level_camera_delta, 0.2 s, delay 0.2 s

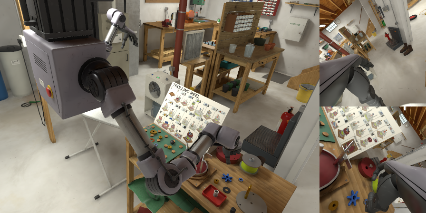R 377 692 727, 24 97 -9, 36 0 93, 18, tips 15 23 108, 23 70 109, 5 43 74, -11 40 66, -27 38 59. L -180 390 1457, 0 100 0, -73 0 -68, 96, tips 15 12 123, 26 -105 124, 5 -106 125, -16 -106 122, -40 -102 103. Base. Camera 805, 4 51 86, 100 -7 0

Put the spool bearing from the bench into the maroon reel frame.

R574556482510510523497t500502500i500497500m500500500r500500500l500500500 L500500500t500500500 B500500500
